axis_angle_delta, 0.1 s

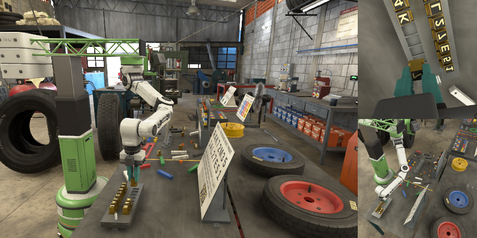R 473 -580 116, 0 2 -100, -99 12 1, 17. Base. Camera 703 -1382 588, -5 97 -25, 100 5 1

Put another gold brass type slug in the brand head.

position: 0.1 -4.1 -0.2; rotation: -0.13 -0.07 0.99 6.2; gripper: 0.0
base: 0.0 0.0 0.0
